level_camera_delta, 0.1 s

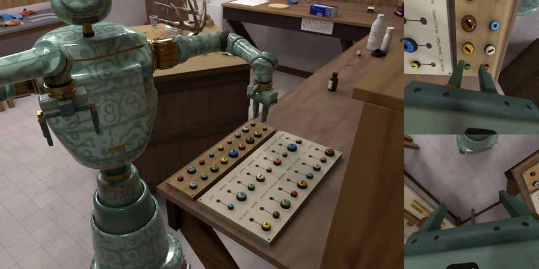R -355 462 733, 0 100 0, 89 0 45, 110. L 205 628 1091, -2 100 -1, -64 -1 77, 31. Base. Camera 699, -1 54 84, 100 3 0

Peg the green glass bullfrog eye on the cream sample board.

R500500500 L520515513500483499500 B500500500
